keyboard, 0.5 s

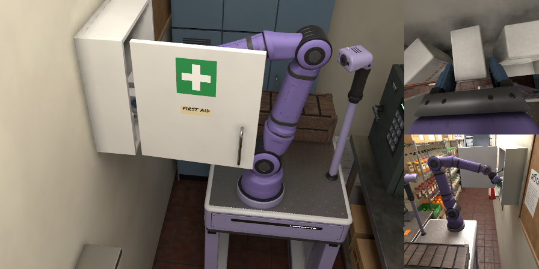R -208 764 1157, -74 67 9, 12 0 99, 66. Camera 2168, 1 62 78, 100 -1 0

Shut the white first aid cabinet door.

> d40 r15 s5
